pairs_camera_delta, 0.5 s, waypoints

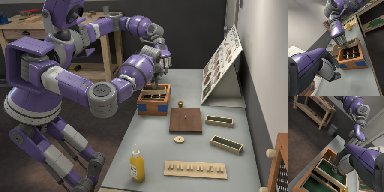R 48 -44 1262, 12 86 50, 12 -51 85, 0, tips 15 39 124, 24 53 125, 6 53 125, -10 43 56. L 95 -123 1385, 11 95 31, -29 -27 92, 14, tips 15 -32 125, 24 -61 125, 7 -61 125, -10 -40 66. Base. Camera 1507, -6 -89 -46

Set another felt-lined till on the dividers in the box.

R: position x=-1 y=+9 z=+5 rotation rx=+0.0 ry=+0.0 rz=+0.1 thumb thumb_x=+1 thumb_y=+15 thumb_z=-5 index index_x=-2 index_y=-7 index_z=-3 middle middle_x=-1 middle_y=-7 middle_z=-4 ring ring_x=+0 ring_y=+0 ring_z=+0 | L: position x=+0 y=+0 z=+0 thumb thumb_x=+0 thumb_y=+0 thumb_z=+0 middle middle_x=+0 middle_y=+0 middle_z=+0 ring ring_x=+0 ring_y=+0 ring_z=+0 | base forward=+0 left=+0 turn_left=+0.0
